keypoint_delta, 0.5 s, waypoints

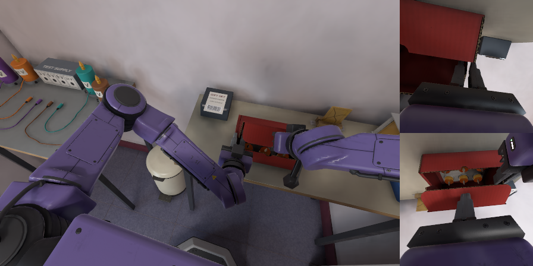R 235 455 306, 6 78 62, -100 1 9, 0. L 133 526 360, 26 22 94, -96 -2 27, 15. Base. Camera 618, 0 81 59, 100 0 0

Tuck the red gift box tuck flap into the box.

R500501500501499501501499501 L441456498506529491504533487 B500500500
